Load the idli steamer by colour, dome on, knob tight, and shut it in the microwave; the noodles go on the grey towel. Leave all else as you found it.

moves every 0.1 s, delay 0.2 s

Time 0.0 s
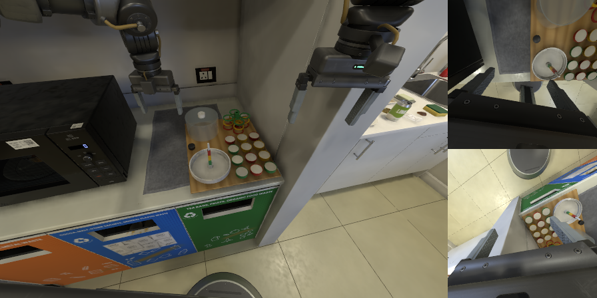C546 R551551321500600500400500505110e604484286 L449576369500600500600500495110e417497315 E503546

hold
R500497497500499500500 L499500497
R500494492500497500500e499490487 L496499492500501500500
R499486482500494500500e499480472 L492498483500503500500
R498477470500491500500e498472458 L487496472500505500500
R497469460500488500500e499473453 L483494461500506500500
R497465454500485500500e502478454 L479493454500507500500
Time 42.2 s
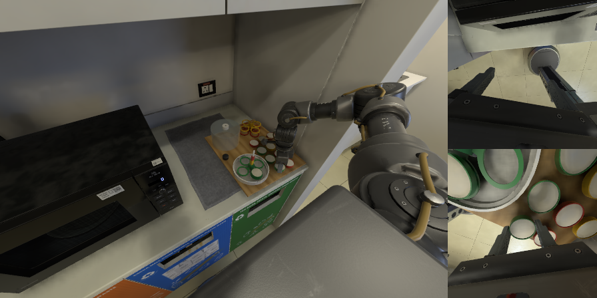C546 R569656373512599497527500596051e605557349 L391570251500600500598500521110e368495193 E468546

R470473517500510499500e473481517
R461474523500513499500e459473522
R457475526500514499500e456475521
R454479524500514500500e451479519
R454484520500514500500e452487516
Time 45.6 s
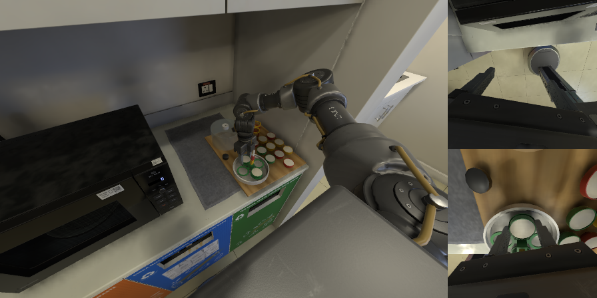C546 R528656383509599492571500570062e567555364 L391570251500600500598500521110e368495193 E468546

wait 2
R500496500
R500492501500499500500
R499486505500497500500
R500483511500495500500
R504482518500491500500
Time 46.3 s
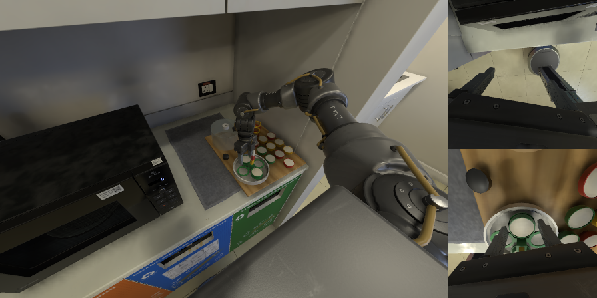C546 R528654384509599492571500571062e568554364 L391570251500600500598500521110e368495193 E468546

R510485522499487500500
R518491522499485500500
R527498521500483500500
R535505519501483500500
R538509517501482500500
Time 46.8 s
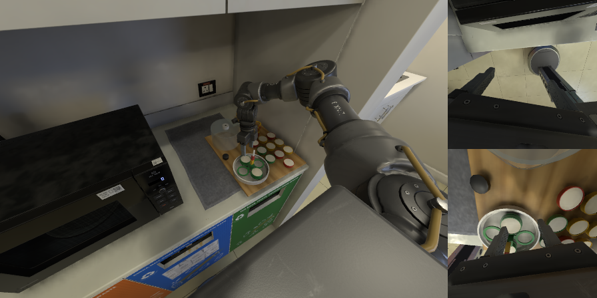C546 R535647394510599493552501585062e568549364 L391570251500600500598500521110e368495193 E468546

R536511514500484499500
R531511513500486499500
R521508509500490500500
R513505506500494500500
R506501503
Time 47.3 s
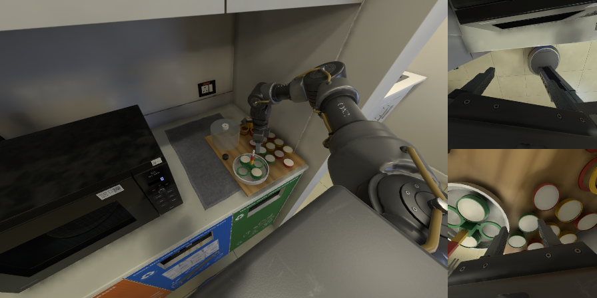C546 R551652401512599496528500596062e574551362 L391570251500600500598500521110e368495193 E468546

R502500501
hold
hold
hold
hold
hold
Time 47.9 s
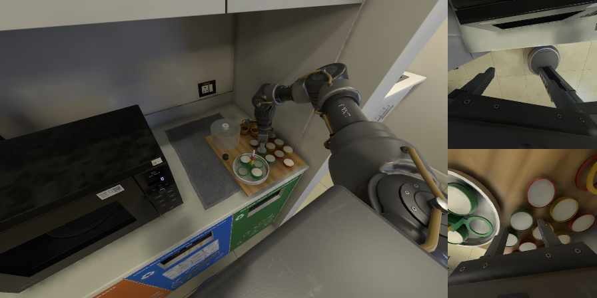C546 R553653402512599496526500596062e575552362 L391570251500600500598500521110e368495193 E468546

R500503500
R500506500
R500511500
R499514500
R500513500
R500509500501499501500
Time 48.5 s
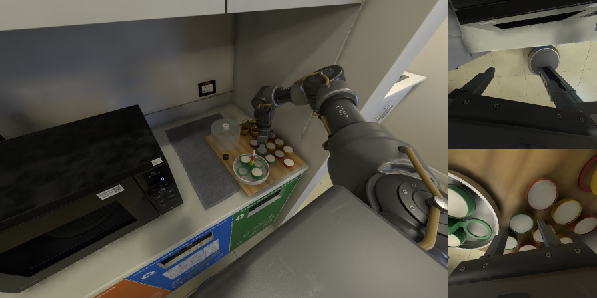C546 R552657402512599496526500596062e573554363 L391570251500600500598500521110e368495193 E468546

hold
R500501499
hold
R500500500500500500486
hold
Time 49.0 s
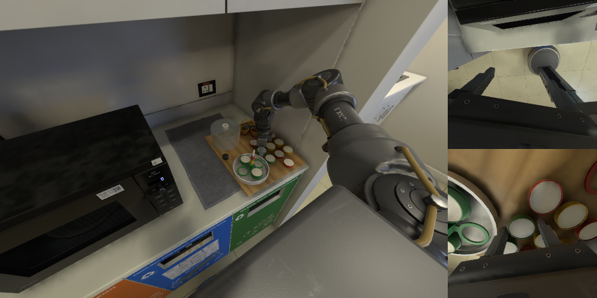C546 R552659402511599497525500597062e574556363 L391570251500600500598500521110e368495193 E468546

hold
hold
hold
hold
R500496500
R499491500
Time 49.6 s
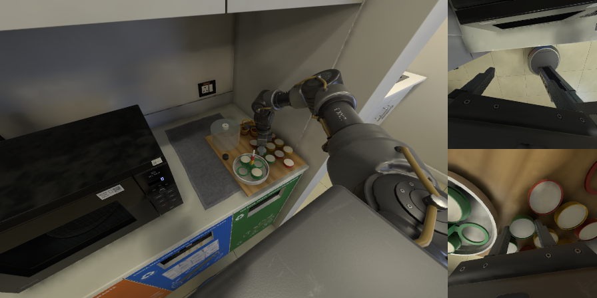C546 R552659402512599497525500597051e574556363 L391570251500600500598500521110e368495193 E468546

R495484499500499500500
R490479497500498500500
R479476496500495500500
R468475494500492500500
R457478492500490500500
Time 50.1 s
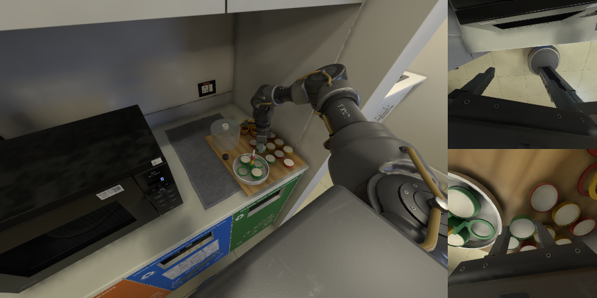C546 R546650401511599498521500598051e573551363 L391570251500600500598500521110e368495193 E468546

R453481491500489499500
R450482490499488499500
R451482490500488500500
R454484485500488500500
R459488478500488500500
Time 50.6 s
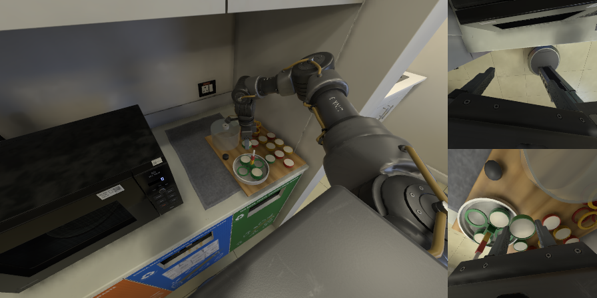C546 R523640396512599501500499600051e560544364 L391570251500600500598500521110e368495193 E468546

R466492469499488500500
R473496462500487500500
R484501459500487500500
R496507461500488501500
R512514468499488501500
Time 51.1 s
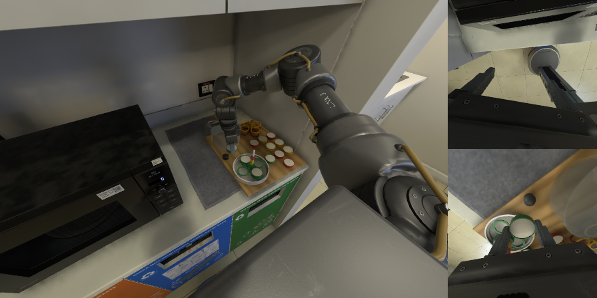C546 R509638381512599503480499598051e552541364 L391570251500600500598500521110e368495193 E468546

R525520476499488500500
R532522483499489500500
R533522488500491500500
R525516492500493500500
R515509494
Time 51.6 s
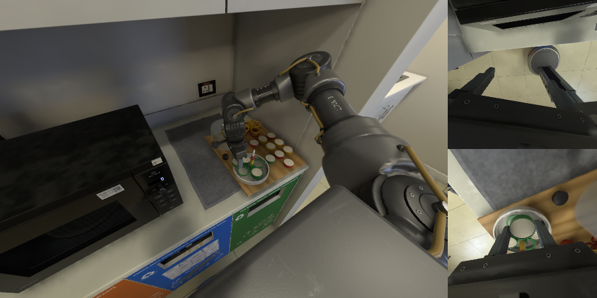C546 R521648369511599505460500592051e563546364 L391570251500600500598500521110e368495193 E468546

R507504497499498500500
hold
R500500500
hold
hold
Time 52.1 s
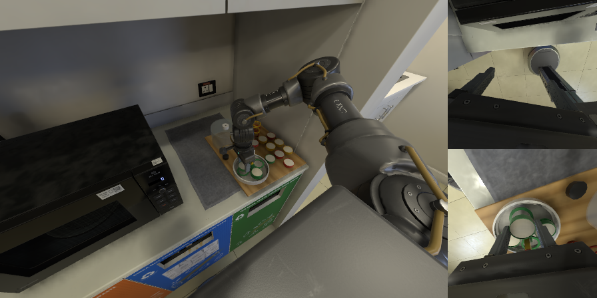C546 R524650368511599505458500591051e567548364 L391570251500600500598500521110e368495193 E468546

hold
hold
R500503499
R500507499
R500510499
R500511500
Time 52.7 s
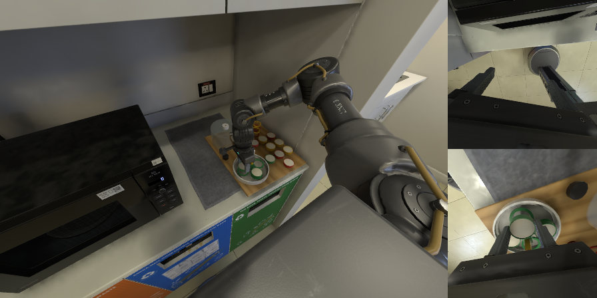C546 R524652368511599505458500591051e567549364 L391570251500600500598500521110e368495193 E468546

R501511500
R500509500
R500505499
R500503499
hold
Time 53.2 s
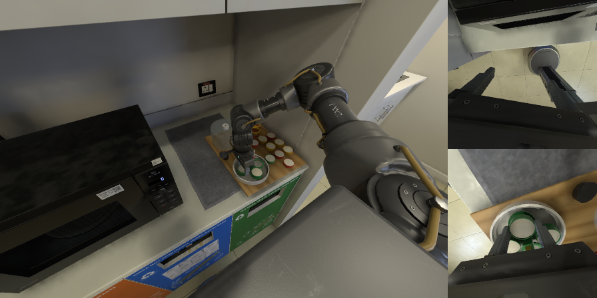C546 R524656367511599505458500591051e566552364 L391570251500600500598500521110e368495193 E468546

R500501500
hold
hold
R500500500501500500511
hold
R500500500
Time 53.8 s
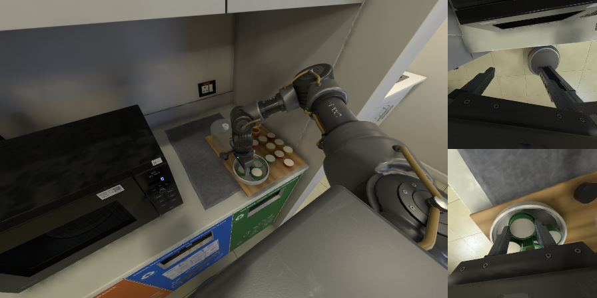C546 R524656368511599506458500591059e566552364 L391570251500600500598500521110e368495193 E468546

hold
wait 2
R500496500
R500490500
R500479500499500501500e507483499
R501469500498500502500
